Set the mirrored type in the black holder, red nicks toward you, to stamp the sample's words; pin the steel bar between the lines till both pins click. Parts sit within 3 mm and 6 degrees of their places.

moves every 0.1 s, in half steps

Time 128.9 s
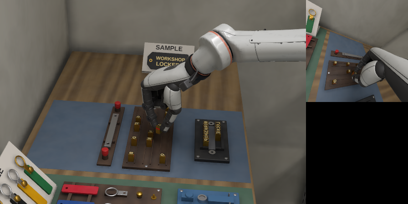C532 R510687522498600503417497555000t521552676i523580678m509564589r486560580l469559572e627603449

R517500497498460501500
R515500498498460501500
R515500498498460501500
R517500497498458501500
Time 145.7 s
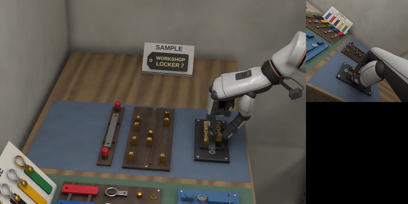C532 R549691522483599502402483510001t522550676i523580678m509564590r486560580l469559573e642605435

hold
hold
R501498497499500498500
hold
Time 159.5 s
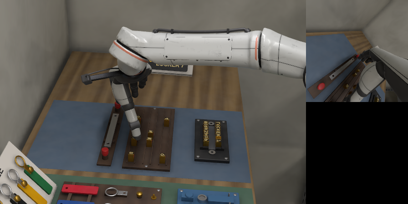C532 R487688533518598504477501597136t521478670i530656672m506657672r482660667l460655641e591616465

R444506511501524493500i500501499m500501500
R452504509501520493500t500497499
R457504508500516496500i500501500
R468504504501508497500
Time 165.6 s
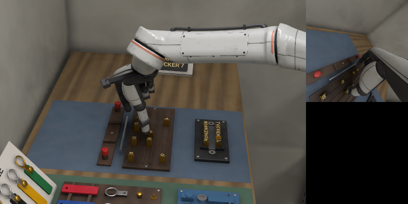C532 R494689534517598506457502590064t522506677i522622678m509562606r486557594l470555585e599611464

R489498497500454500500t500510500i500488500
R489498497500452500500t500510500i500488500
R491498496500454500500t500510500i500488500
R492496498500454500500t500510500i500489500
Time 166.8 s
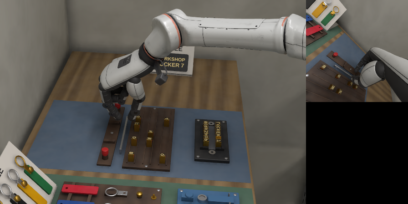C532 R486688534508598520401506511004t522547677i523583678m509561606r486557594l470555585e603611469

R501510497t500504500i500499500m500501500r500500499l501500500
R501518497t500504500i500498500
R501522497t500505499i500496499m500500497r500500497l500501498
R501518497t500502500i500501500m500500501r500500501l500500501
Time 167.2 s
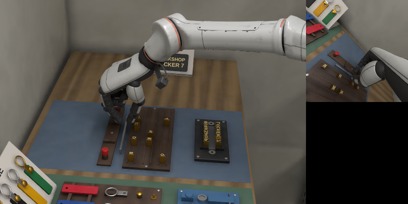C532 R486691534508598519401506511000t522550676i523578678m509562604r486557593l470556584e603611469

R501510497t500501500i500500499m500500501r500500501l500500501
Rt500504499i500498499m500500499r500500499l500500499
Rt500499501i500502501m500499500r499500500l500500501
Rt500501500i500499500m500500499r500500499l501500500
Rt500504499i501496499m500500496r500501497l501501497
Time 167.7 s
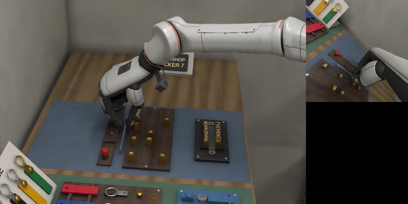C532 R486693534508598519401506511000t522552676i523579678m509562605r486557593l470556584e603611469

Rt499500501i499503501m500500501r500500501l500500501
R502502495507500501500t499498501
R502508492521500500500m500500503l500499502
R502512487531500501500t500499500
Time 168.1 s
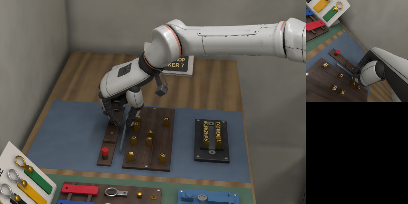C532 R486693534508597523401505511000t521552677i523581678m509562605r486557594l469556585e604610467

R501514486534498504500
R501514486530498504500
R502514487524498502500
R501510490516498500500
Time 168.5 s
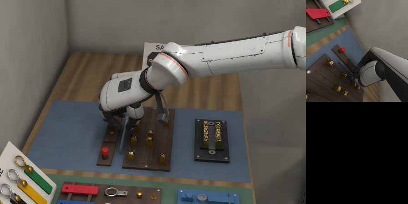C532 R486696533506589544401501511000t521552677i523581678m509562605r486557594l470555584e607608462

hold
hold
hold
R500506496501500502500
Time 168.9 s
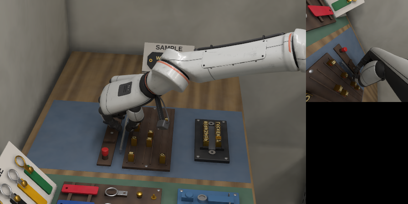C532 R486697533506587549401501511000t521552677i523581678m509562605r486557594l470555584e607608462

R500510496
R500510496
R501506497
R501506497
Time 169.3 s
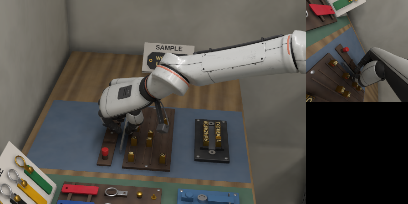C532 R486698533505587549401500511000t521552677i523581678m509562605r486557594l470555584e607608462

R499506498
hold
R501506497
R501506497
Rt502506500i501494500
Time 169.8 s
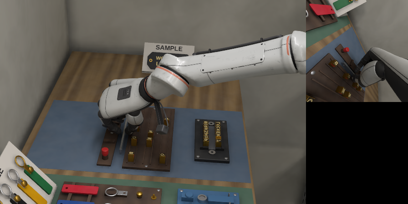C532 R485699532505587549401500511000t520551677i523581678m509562605r486557594l470555584e607608462

Rt502506500
Rt502506500i501493500
Rt502502499i500498499
Rt503506498i501495498m500500499r500500499l501500499
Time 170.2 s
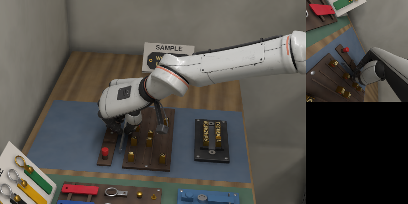C532 R485699532505587549401500511000t519554677i523576679m509562605r486557594l470555584e607608462

Rt503510497i502492497m500500496r500500496l501501497
Rt503512497i502490497m500500495l501501496
R501504497m500500495r500500496l501501496
R501502497m500500496r500500496l501501496
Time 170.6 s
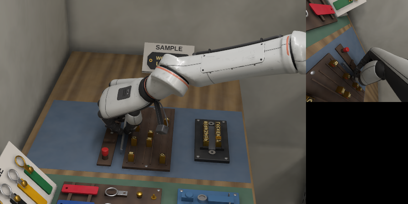C532 R485699533505587549401500511000t519555677i524575678m509562601r486557590l470556581e607608462

R501500497m500500496r500501496
R502496499m500500496r500501496l500501497
R502494499m500500496r500501496l500501497
Rt502506498i500494498m500500496r500501496l500501497
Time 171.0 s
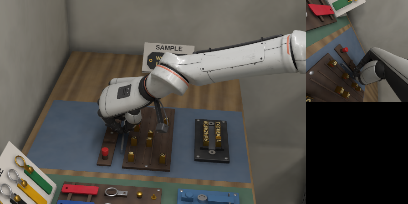C532 R485698533505587549401500510000t520559676i524572678m509562595r486558584l470558576e607608462

R503500496m500501496l500501497
Rt502504499m500501498r499502499l500500499
Rt502506498i501494498m500501500
Rt502507498i501493498m500501500r499502499
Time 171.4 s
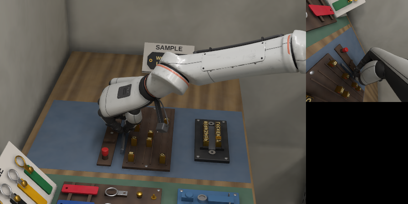C532 R485698533505587549401500511000t519557676i524573678m509563592r486559582l469558574e607608462

Rt503509497i502492497m500500499l501500500
Ri502491497r500501498l500501499
R501500497m500500498r500501498
R499500498i501491497l500501499
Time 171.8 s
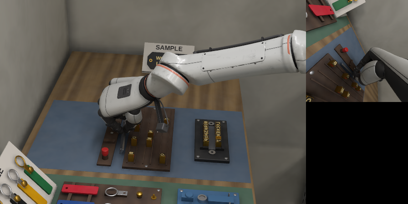C532 R485698533505587549401500511000t520558676i524573678m509563591r486561581l469559573e607608462

R496500497i501492497m500501498r500501498l501500499
R496500497t502502499i500498499m500500499r500500499
R496500497i500499499m500499503r500499502l501499502
R495500496t502502499m500499505r500498504l501498504
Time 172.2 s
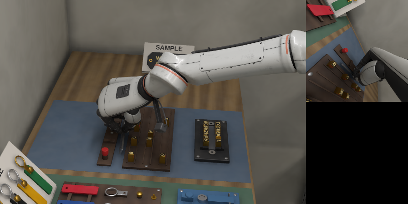C532 R484698533505587549401500511000t519557676i524574678m509564589r486561580l469559572e606608462

R495500496m500499505r500499504
Rm500500504r500499503l500499503
R501498497i500498500l500500502
R501496497t502502500m500500502r500500501
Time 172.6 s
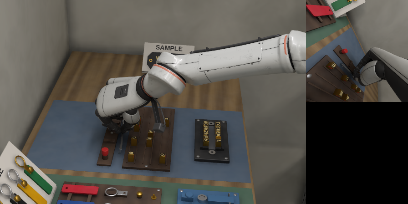C532 R484698533505587549401500511000t520557676i524574678m509563596r486559585l469557577e606609462

R501492497r500500501l501500501
R501490497
R501486497
R501482497
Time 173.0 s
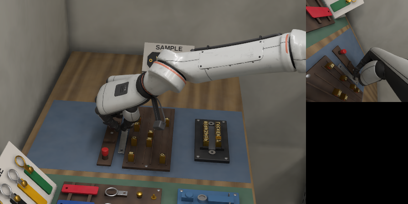C532 R483696533505587549401500511000t520556676i524574678m509563597r486559586l469557578e606608462

R502480499497502502500
R503480501490506503500
R505480504483510507500
R506478503476514511500
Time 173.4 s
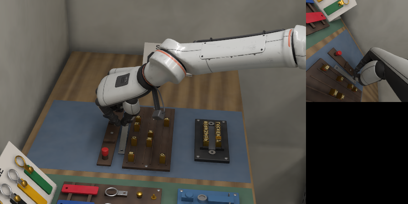C532 R484692533504590542401498515000t520556676i524574678m509563597r486559586l469557578e607608462

R509480504472516511500
R510478506472516511500
R512482505473514513500
R512482505473514513500
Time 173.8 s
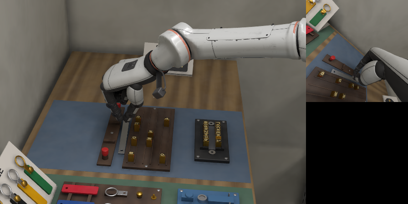C532 R485688533499598522404493527000t520556676i524574678m509563597r486559586l469557578e609608464

R513482507472516511500
R512482505472516511500
R508488502482510508500
R504496500493504504500
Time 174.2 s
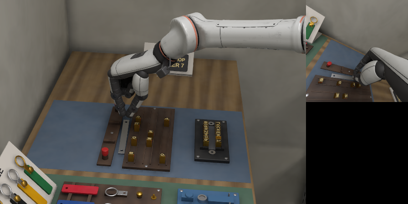C532 R487684534492600504408491539000t520556676i524574678m509563597r486559586l469557578e611607465

hold
hold
hold
Rt504501500i500504501m500499503
Rt541521492i497551503m499498528r500496514l501499503
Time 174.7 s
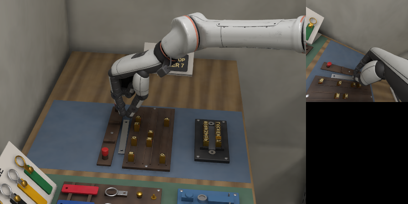C532 R487685534492600503408491539000t520556676i524575679m509562597r486559586l469557578e611607465

Rt564542474i500595488m496540573r498510557l501498526
Rt560560454i510609465m496617568r491572582l489531564
Rt525565442i513574461m496647518r489637544l474593555
Rt498550452i513534473m501604478r492632491l470610516
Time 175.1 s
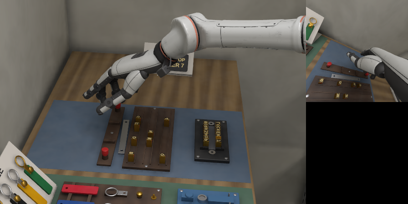C532 R487685534492600503408491539041t594618631i531691652m504671676r478630673l459591645e611607465

Rt492527472i507512488r497574467l482573485
Rt491510492i500494506m502503498r500519485l498526484
Rt496488510i490457531m500464520r501484513l502502499
Rt489466520i487412540m500389514r504421530l506469516
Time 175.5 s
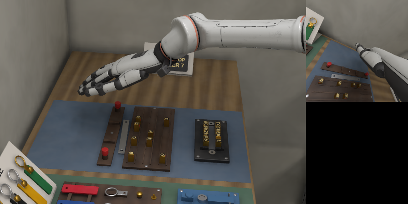C532 R487685534492600503408491539027t582644608i533685657m506699662r475698646l443665630e611607465

Rt475446517i491391523m502368467r508369493l517410506
Rt457437500i498417502m503404431r509383436l524398461
Rt461451491i501457495r508441426l517432440
Rt476472491l510482453
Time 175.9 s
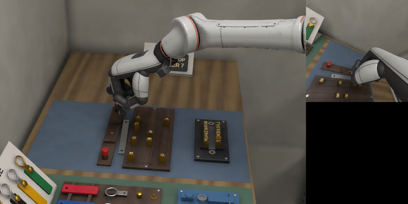C532 R487685534492600503408491539000t544574620i524570678m508563612r486557605l466555602e611607465

Rt488490495i500498499m500499493r500500489
Rt496497497i500501500l501501495
R501502486500494500500t498498499i500497499
R500506468500488500500t498499499i500498500l501500499
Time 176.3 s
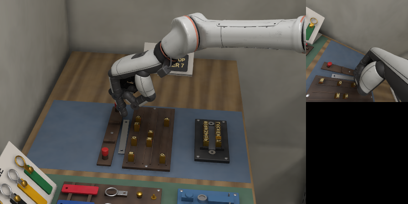C532 R487685533492600503408491537000t531563614i524570677m508562606r486557594l469555585e611607465

R500510447501480502500
R499512434501472502500
R500516427498468501500
R498520423498468501500
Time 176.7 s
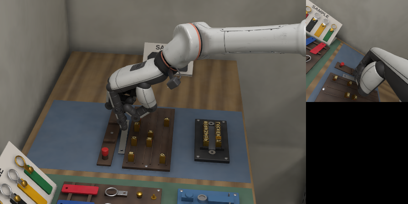C532 R487688519491600502402490519000t530563614i525566676m508562606r486557594l469555584e613606463

R498536439499476503500
R500556463498486501500
R500558484497492499500
R501544493
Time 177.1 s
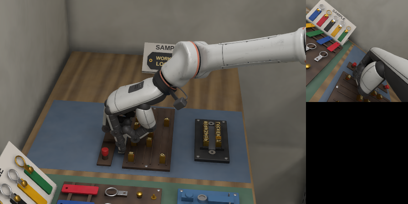C532 R486698511490600501401490506000t530563614i525566676m508562606r486557594l469555584e612607463

R503524505
R503510517
R504504528i500501500
R505502536
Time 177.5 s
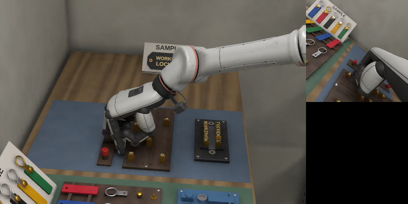C532 R486701514490599500401490506000t530563614i524568677m508562606r486557594l469555584e610607465

R504500544i500501500
R505500545i499503501
R504500544
R504500544
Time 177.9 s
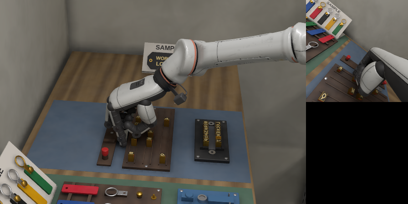C532 R487701524490599500401490506000t530563614i524568677m508562606r486557594l469555584e608609469

R504500544i500501500
R502500545
R501500543
R503498542i499503501
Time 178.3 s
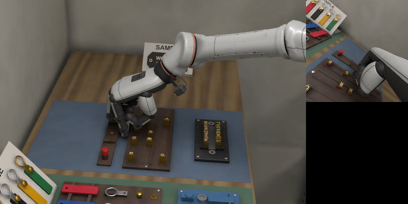C532 R487701533490599499401490506000t530563614i525567676m508562606r486557594l469555584e605611474

R503498542i499504501
R504500544
R503500542
R501498543
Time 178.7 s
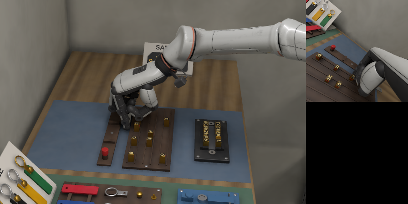C532 R488701544490599499401490506000t530563614i525567676m508562606r486557594l469555584e602614479

R502498540
R502500536
R501500527
R502498520
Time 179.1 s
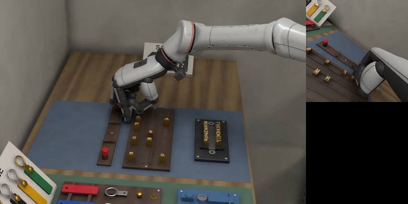C532 R488701552490599499401490506000t530563614i525566676m508562606r486557594l469555584e600617484

R502488508i499505502
R502478495
R501460493i500502501
R501444497i500498499
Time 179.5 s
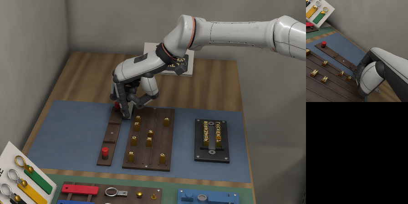C532 R488697553490599500401490506000t530563614i524571678m508562606r486557594l469555584e601616483

R503442501
R503452501
R502472499
R499488498
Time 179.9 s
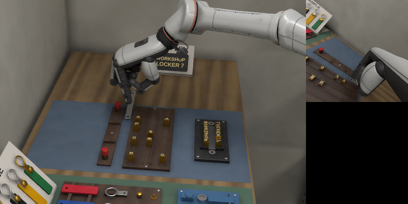C532 R488686554490599500401490506000t530562614i525565676m508562606r486557594l469555584e601616483

hold
R501500497i500502501
hold
Rt500501504i498509503
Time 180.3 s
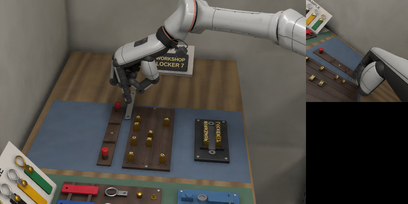C532 R488686554490599500401490506000t530562614i525566676m508562606r486557594l469555584e601616483

Rt498495532i497523506
Rt494467558i496550506
Rt493433554i498564500l501500500
Rt494430527i498556494
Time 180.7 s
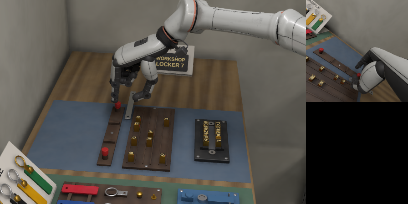C532 R488686554490599500401490506037t524531672i521615683m508562606r486557594l469555584e601616483

Rt499461505i501532494
Rt500484497i501513496
Rt500494498i501504499
hold
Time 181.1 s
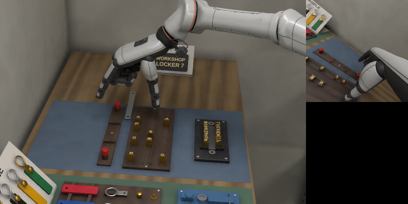C532 R488686554490599500401490506096t522487676i522648676m508562606r486557594l469555584e601616483

Rt499497499
R503498501t500507501i500491502
R503500521501502497500t500514502i500488502
R500500546502504495500t500516501i500489501
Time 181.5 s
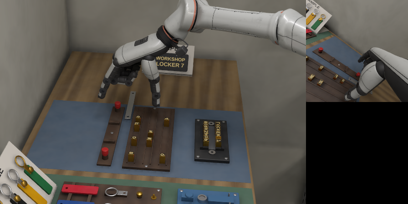C532 R488686556491600500401491506087t522492676i522640678m508562606r486557594l469555584e601617484

R499500572500506491500t499512500i499490500
R501506582499506489500t499510500i499488500
R503532574499506489500t500512500i500488500
R501556550500506491500t500513500i500489500
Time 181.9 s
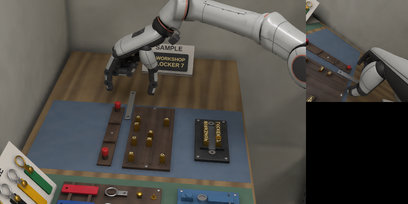C532 R489689572498600499401499511064t521508677i521625678m508562606r486557594l469555584e593628496

R499558523t500510500i500489500
R500544504t500508498i500488495
R503522496t500508492i500488488
Rt500510485i502488480
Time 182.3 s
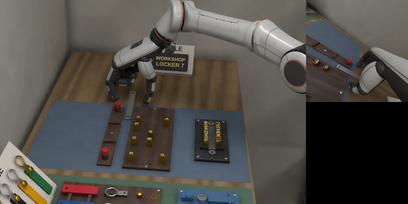C532 R489699576500600499401501512042t521522674i521608672m508562606r486557594l469555584e591631499

Rt500506487i502490484
Ri502490492
Rt502506491i501491498
Rt503511493i501494499
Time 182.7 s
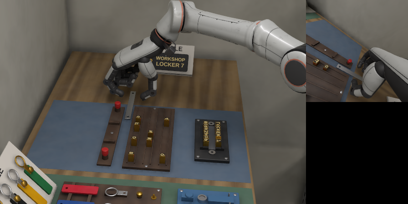C532 R489699576500600499401500512027t522530660i524595657m508562605r486557594l469555584e591631499

Rt502511495
Rt499497502
R501500497t499496503i501496499m500500498r500500498l501501499
Rt500498499i500499500m501500500r500500499l501500500
